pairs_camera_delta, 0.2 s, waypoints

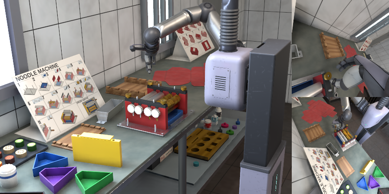R 15 -124 1815, 3 95 32, -1 -32 95, 28, tips 12 19 104, 20 59 105, 6 60 105, -9 34 55. Base. Camera 714, -3 -94 -35

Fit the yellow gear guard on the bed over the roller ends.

position x=-9 y=-3 z=-17 rotation rx=-1.5 ry=-11.5 rz=-4.7 grip=-1 thumb thumb_x=+0 thumb_y=+0 thumb_z=+0 index index_x=+0 index_y=+0 index_z=+0 middle middle_x=+0 middle_y=+0 middle_z=+0 ring ring_x=+0 ring_y=+0 ring_z=+0 | base forward=+0 left=+0 turn_left=+0.0
